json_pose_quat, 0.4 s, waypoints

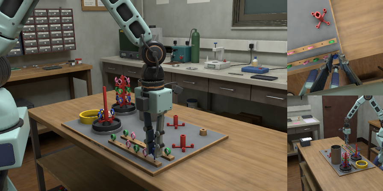R 455 -60 64, 0 0 -100, 42 -91 0, 22. Base. Camera 215 -781 429, 27 93 -26, 96 -29 -3
{"arm": {"position": [0.455, -0.060, 0.064], "rotation": [0.001, 0.977, 0.213, 0.000], "gripper": 0.022}, "base": [0.000, 0.000, 0.000]}

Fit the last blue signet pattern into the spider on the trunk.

{"arm": {"position": [0.442, -0.006, 0.108], "rotation": [0.001, 0.952, 0.306, 0.001], "gripper": 0.021}}
